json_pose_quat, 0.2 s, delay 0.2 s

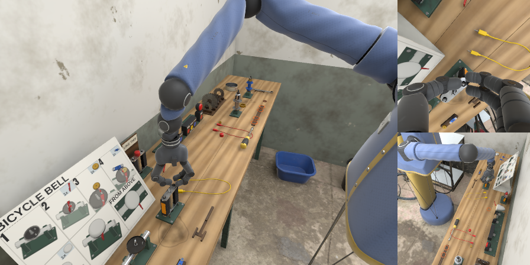R 701 98 115, 0 0 -100, -71 -70 0, 6, tips 0 -15 159, 15 12 159, -15 15 161. Base. Camera 333 610 736, 39 -75 -54, -88 -47 2
{"arm": {"position": [0.701, 0.098, 0.115], "rotation": [0.001, -0.923, 0.385, 0.001], "gripper": 0.006, "thumb": [0.000, -0.015, 0.159], "index": [0.015, 0.012, 0.159], "middle": [-0.015, 0.015, 0.161]}, "base": [0.000, 0.000, 0.000]}

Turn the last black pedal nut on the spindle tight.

{"arm": {"position": [0.703, 0.102, 0.115], "rotation": [0.003, -0.985, 0.170, -0.001], "gripper": 0.007, "index": [0.015, 0.013, 0.160], "middle": [-0.015, 0.014, 0.161]}}
